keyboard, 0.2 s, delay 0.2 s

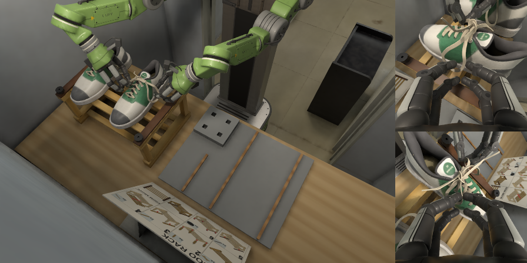R -282 748 614, 48 83 -30, 9 -38 -92, 0, tips 18 -6 144, 18 10 144, -18 11 147, -18 -11 147. L -158 776 598, -74 67 8, 11 0 99, 15, tips 18 15 146, 18 -16 146, -18 -8 147, -18 8 146. Base. Camera 1024, -4 87 49, 100 4 0

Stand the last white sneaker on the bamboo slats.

L> f1 w1
